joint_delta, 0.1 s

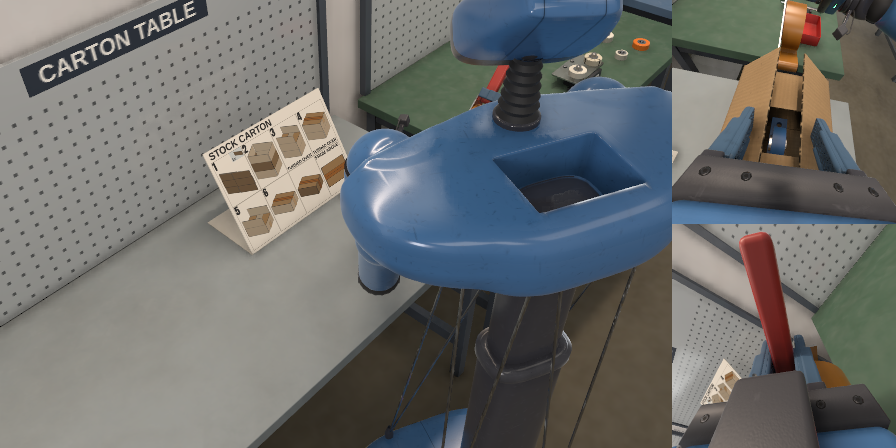R joints 33 38 49 91 -62 -46, 755 -418 186, 88 48 0, 33 -60 -72, 26. L joints -22 19 104 31 -78 147, 571 -109 170, 38 -71 -60, -88 -47 0, 72. Torso joints 673. Base. Camera -787 612 1348, 69 -24 -68, -35 -94 -2

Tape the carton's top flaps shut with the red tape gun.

R498497469518502491474 L483516464455468510481 B500500500
